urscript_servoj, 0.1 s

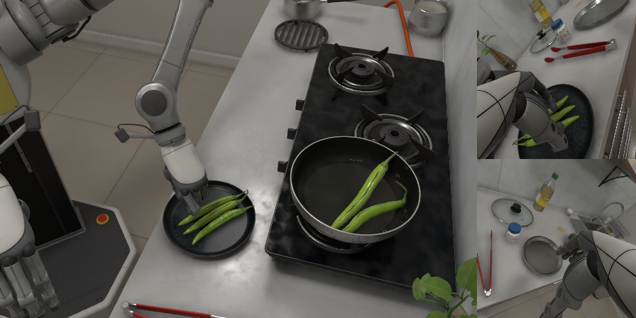R joints 104 31 -68 79 -110 88 -110, 647 78 279, 0 0 -100, 100 0 0, 104, tips 9 -10 133, 25 112 135, 7 113 135, -11 113 131. L joints -55 130 19 138 20 -42 116, 484 355 59, 0 0 -100, -99 -11 0, 11, tips 16 -31 122, 18 -70 123, 7 -47 80, -11 -44 71. Torso joints 685. Camera 1048 176 835, -59 32 -74, 47 88 1
servoj([1.8064, 0.5391, -1.1793, 1.3869, -1.9199, 1.5426, -1.9277]) # right
rq_move(0) # right
set_thumb([0.009, -0.010, 0.133]) # right
set_index([0.025, 0.112, 0.135]) # right
set_middle([0.007, 0.113, 0.135]) # right
set_ring([-0.011, 0.113, 0.131]) # right
servoj([-0.9618, 2.2764, 0.3355, 2.4088, 0.3405, -0.7274, 2.0219]) # left
rq_move(227) # left
set_thumb([0.016, -0.031, 0.122]) # left
set_index([0.018, -0.070, 0.123]) # left
set_middle([0.007, -0.047, 0.080]) # left
set_ring([-0.011, -0.044, 0.071]) # left
set_torso([0.685])

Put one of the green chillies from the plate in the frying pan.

servoj([1.8052, 0.5401, -1.1796, 1.3895, -1.9201, 1.5421, -1.9264]) # right
servoj([-1.0497, 2.3229, 0.3268, 2.3602, 0.1966, -0.7008, 2.1398]) # left
rq_move(228) # left
set_middle([0.006, -0.047, 0.081]) # left
set_ring([-0.011, -0.043, 0.071]) # left
set_torso([0.686])
